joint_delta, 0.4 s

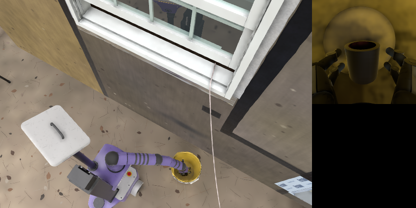R joints 55 107 -9 38 17 28 -8, 378 -512 52, 8 -12 -99, 53 -84 14, 95, tips 18 -56 147, 18 55 147, -18 55 147, -18 -55 147. Torso joints 137. Camera -104 -567 2676, 34 24 -91, 52 -86 -3

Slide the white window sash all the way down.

R500512498480497508505501t500500500i500501500m500501500r500500500 T539
